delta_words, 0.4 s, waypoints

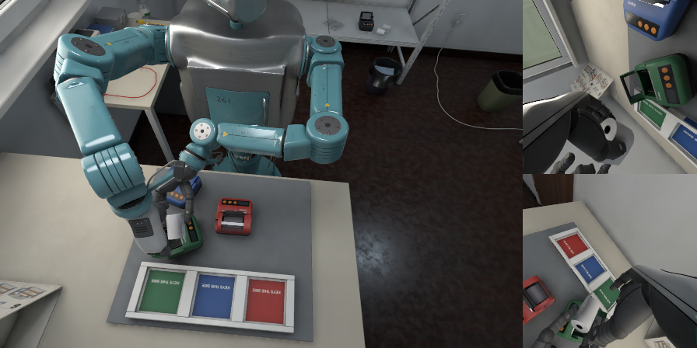R -183 574 208, -3 91 42, 12 42 -90, 55, tips 15 -1 124, 15 95 125, 6 44 74. L -185 637 254, 13 43 -89, 98 -19 5, 36, tips 15 -19 124, 21 -71 125, 4 -71 126. Base. Camera 830, 3 85 52, 100 -4 0

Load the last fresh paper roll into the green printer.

R down 11 away 5 tipaway 0 open 1t500500500i500500500m500500500 L up 1 tipaway 0 close 15t501491499i499505499m500505499 B500500500
